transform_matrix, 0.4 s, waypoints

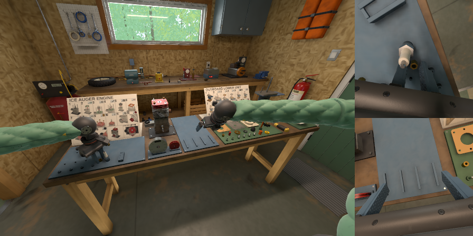R 648 -336 126, 57 -1 -82, -1 -100 0, 106. L 672 258 16, 0 0 -100, -76 64 0, 24. Base. Camera 148 -24 519, 84 -23 -50, -26 -97 0
right matrix: 0.819 -0.007 0.573 0.648 -0.005 -1.000 -0.005 -0.336 0.573 0.002 -0.819 0.126; gripper: 0.106
left matrix: -0.645 -0.765 0.000 0.672 -0.765 0.645 -0.001 0.258 0.001 0.000 -1.000 0.016; gripper: 0.024
base: 0.000 0.000 0.000

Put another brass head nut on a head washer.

right matrix: 0.819 -0.007 0.574 0.647 -0.005 -1.000 -0.005 -0.337 0.574 0.001 -0.819 0.126
left matrix: -0.644 -0.765 0.001 0.672 -0.765 0.644 -0.001 0.258 0.000 -0.001 -1.000 0.014; gripper: 0.007
